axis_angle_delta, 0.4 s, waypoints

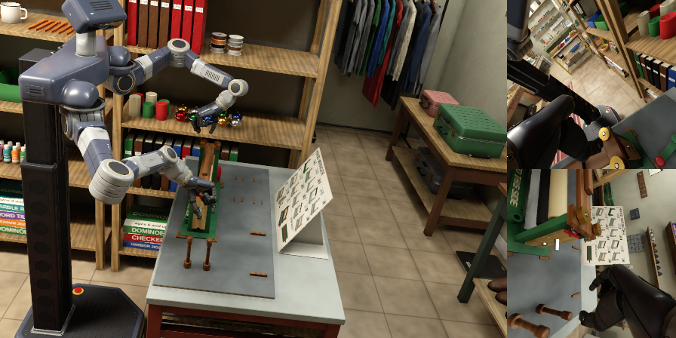R 477 -179 203, 38 -39 -84, 71 70 0, 26, tips 15 17 125, 15 73 126, 6 43 75, -10 40 66, -21 39 59. L 420 315 278, 0 0 -100, 100 0 0, 34, tips 15 -23 124, 24 -71 126, 6 -71 125, -10 -40 66, -21 -39 60. Base. Camera 512 -1580 1114, 6 89 -46, 99 0 14

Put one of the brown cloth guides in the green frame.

right position: 1.9 -5.2 -2.8; rotation: -0.63 -0.67 0.40 13.0; gripper: 2.0; thumb: 0.0 0.5 0.0; index: 0.0 -0.2 0.0; middle: 0.0 0.1 0.0; ring: 0.0 0.0 0.0; little: 0.0 0.0 0.1
left position: 0.0 0.0 0.0; gripper: 3.4; thumb: 0.0 0.0 0.0; index: 0.1 0.0 0.0; middle: 0.0 0.0 0.0; ring: 0.0 0.0 0.0; little: 0.1 0.0 -0.1
base: 0.0 0.0 0.0
